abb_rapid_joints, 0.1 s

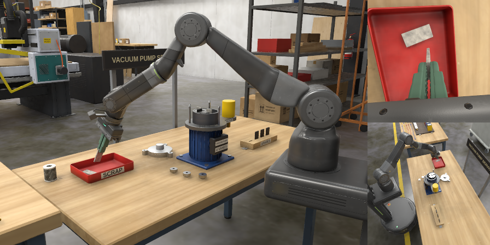R joints -18 66 56 -5 33 -54, 795 154 97, 41 8 -91, 89 -27 37, 4. Torso joints 474. Base. Camera -97 1036 514, 50 -83 -25, -86 -51 0
MoveAbsJ [-17.5,66.3,56.2,-4.8,32.9,-54.0], vmax, fine, tool0;
g_MoveTo 3.7;
Set_torso [473.7];
Set_base [0.0,0.0,0.0];

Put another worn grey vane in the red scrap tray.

MoveAbsJ [-17.7,67.6,56.7,-5.6,30.6,-53.2], vmax, fine, tool0;
g_MoveTo 0.0;
Set_base [-0.1,-0.2,0.0];
